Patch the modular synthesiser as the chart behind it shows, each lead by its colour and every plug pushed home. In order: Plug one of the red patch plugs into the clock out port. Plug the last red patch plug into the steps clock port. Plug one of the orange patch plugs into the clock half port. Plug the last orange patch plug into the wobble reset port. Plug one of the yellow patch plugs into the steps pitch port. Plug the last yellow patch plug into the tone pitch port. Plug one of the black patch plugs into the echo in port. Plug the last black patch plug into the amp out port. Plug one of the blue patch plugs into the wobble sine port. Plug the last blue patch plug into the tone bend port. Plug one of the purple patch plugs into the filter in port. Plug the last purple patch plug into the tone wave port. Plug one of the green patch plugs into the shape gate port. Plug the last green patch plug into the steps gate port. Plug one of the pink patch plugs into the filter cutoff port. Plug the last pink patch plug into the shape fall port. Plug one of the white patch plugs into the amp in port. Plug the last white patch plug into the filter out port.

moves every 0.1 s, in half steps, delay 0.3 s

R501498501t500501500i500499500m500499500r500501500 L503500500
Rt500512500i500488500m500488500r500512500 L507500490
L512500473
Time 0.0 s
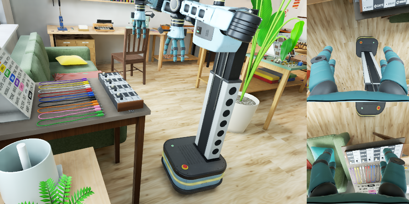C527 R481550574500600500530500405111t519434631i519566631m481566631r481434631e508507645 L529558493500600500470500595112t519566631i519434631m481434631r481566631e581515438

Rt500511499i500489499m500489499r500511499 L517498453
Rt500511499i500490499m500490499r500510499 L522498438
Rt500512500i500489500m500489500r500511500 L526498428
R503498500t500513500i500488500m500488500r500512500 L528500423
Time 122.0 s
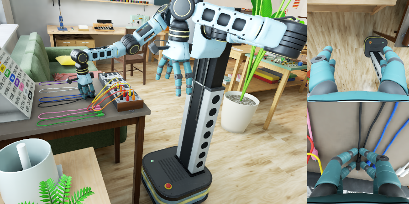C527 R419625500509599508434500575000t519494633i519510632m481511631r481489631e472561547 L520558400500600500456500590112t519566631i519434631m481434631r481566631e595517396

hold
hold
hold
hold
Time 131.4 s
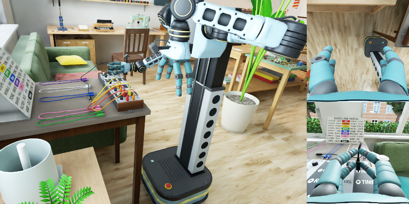C527 R436607572410498456456496590000t519494632i519510632m481511631r481490631e548567609 L521558400500600500456500590112t519566631i519434631m481434631r481566631e595517396

hold
hold
R501500501
R501496501
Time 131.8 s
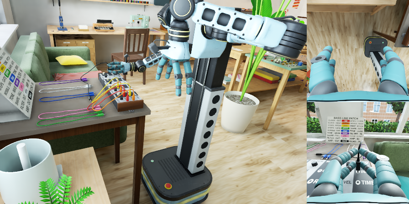C527 R436607572410499456456496590000t519494632i519510632m481511631r481490631e549566610 L520558400500600500456500590112t519566631i519434631m481434631r481566631e595517396

hold
R499496499
R500500497
R500504497
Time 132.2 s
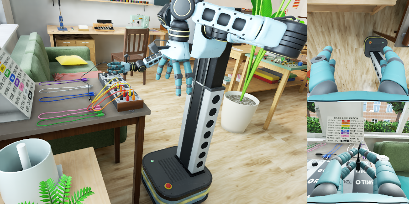C527 R436607572410499456456496590000t519494632i519510632m481511631r481490631e549566610 L520558400500600500456500590112t519566631i519434631m481434631r481566631e595517396

R501510499
R500512500
hold
R499500501500500500500
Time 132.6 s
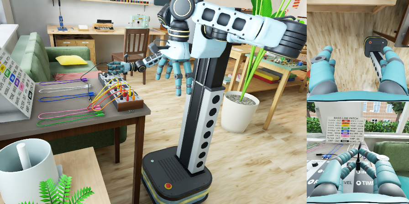C527 R436607571410499456456496590000t519494632i519510632m481511631r481490631e549566610 L520558400500600500456500590112t519566631i519434631m481434631r481566631e595517396

R500500503
hold
hold
hold
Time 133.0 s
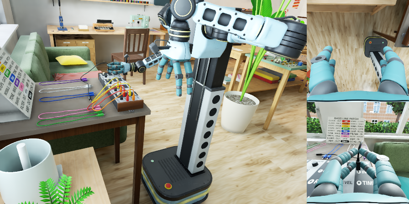C527 R436607571410498456456496590000t519494632i519510632m481511631r481490631e548567609 L521558400500600500456500590112t519566631i519434631m481434631r481566631e595517396

hold
hold
R500498500499500499500
R500496500
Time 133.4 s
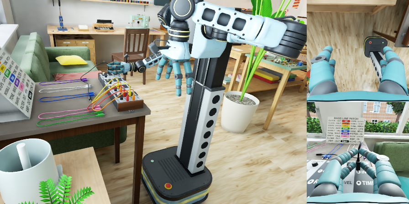C527 R436607571410499456456496590000t519494632i519510632m481511631r481490631e548567609 L520558400500600500456500590112t519566631i519434631m481434631r481566631e595517396

R499494501
R496496502
R494500500
R497508500
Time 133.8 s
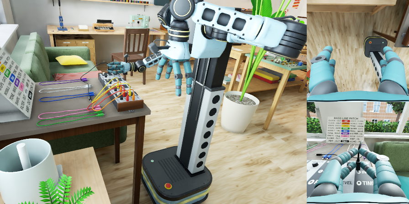C527 R436607571410499456456497590000t519494632i519510632m481511631r481490631e549567609 L520558400500600500456500590112t519566631i519434631m481434631r481566631e595517396

R500512500
R501512501
hold
hold
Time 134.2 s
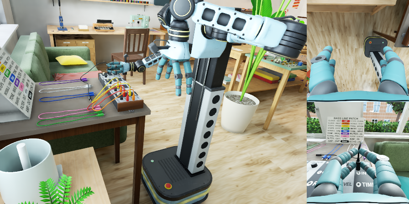C527 R435607571410499456456497590000t519494632i519510632m481511631r481490631e548567610 L520558400500600500456500590112t519566631i519434631m481434631r481566631e595517396

hold
hold
hold
R501504501
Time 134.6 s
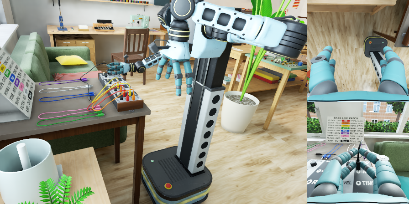C527 R435608571410499456456497590000t519494632i519510632m481512631r481490631e547567609 L520558401500600500456500590112t519566631i519434631m481434631r481566631e595517396

R503506503501498499500
R503510503
R502512504
R500512503
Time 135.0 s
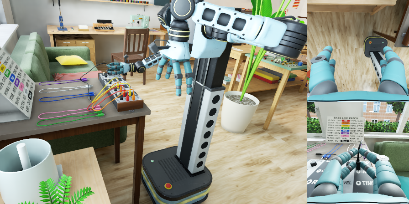C527 R435608571410499456456497590000t519494632i519510632m481512631r481490631e547567609 L520558400500600500456500590112t519566631i519434631m481434631r481566631e595517396

hold
R501506501
hold
hold
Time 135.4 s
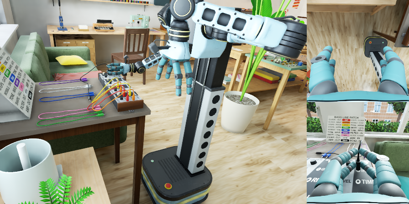C527 R435609571411499455455496589000t519494632i519510632m481511631r481490631e547567610 L520558400500600500456500590112t519566631i519434631m481434631r481566631e595517396

R497506500
R496506499t500520489i500473484m500476487r500523487
R494506500t500516491i500478488m500481491r500518491
Rt500514493i500481491m500484493r500514493
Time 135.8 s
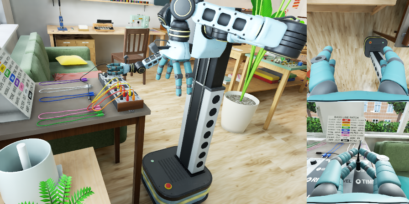C527 R435609571411499455455496589000t519494632i519510632m481512631r481490631e547567610 L520558400500600500456500590112t519566631i519434631m481434631r481566631e595517396

R497506500t500512494i500484493m500487495r500512495
Rt500511495i500486494m500489496r500510496
Rt500510496i500488495m500491497r500508497
Rt500509497i500489496m500491497r500507498
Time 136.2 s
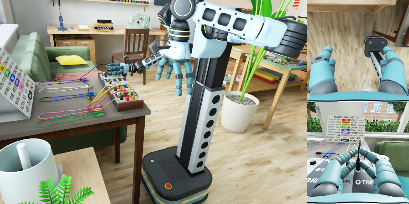C527 R435609571411499455455496589000t519494632i519510632m481512631r481489631e546568610 L521557401500600500456500590112t519566631i519434631m481434631r481566631e595517396

Rt500511495i500486494m500488495r500510496
Rt500522487i500469482m500471484r500527485
Rt500533475i500454461m500456465r500542466
R497506500t500539466i500449446m500451451r500548452
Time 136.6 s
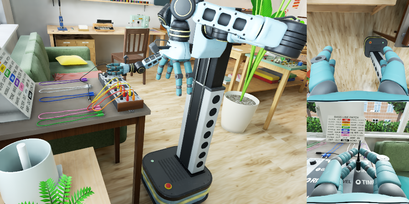C527 R435609571411499455455496589001t519494633i519511632m481513631r481489631e546568610 L521557401500600500456500590112t519566631i519434631m481434631r481566631e595517396

R497508500
R497514500
R499518501m500451451
R499524501
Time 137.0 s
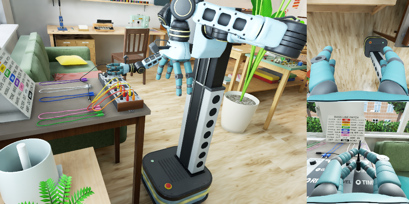C527 R435609571411499455455496589000t519495632i519510632m481512631r481491630e546568610 L521557400500600500456500590112t519566631i519434631m481434631r481566631e595517396

R499528501
hold
R497524500
hold
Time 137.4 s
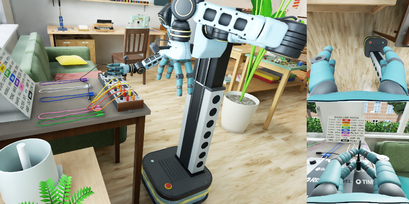C527 R435610571411498455455496589000t519495632i519510632m481512631r481491630e546568609 L521557400499600500456500590112t519566631i519434631m481434631r481566631e595517396

hold
R496518502r500546452
R497518503
hold
R497518503
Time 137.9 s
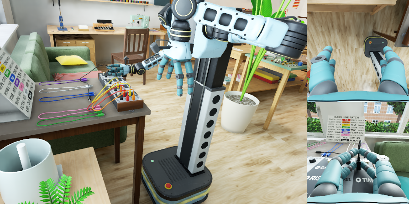C527 R435611571411498455455496589000t519495632i519510632m481512631r481491630e545569609 L521557400499600500456500590112t519566631i519434631m481434631r481566631e595517396

hold
R497518503
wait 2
R499514501500502497500t500535471i500452453m500453457r500544458
R500512503500502500500t500519486i500468477m500468479r500529480
R500508503t500497497i500495496m500494497r500503498
R503506503t500489500i500507500m500505500r500493501
R503504503500500497500t500489500i500509500m500505500r500492501
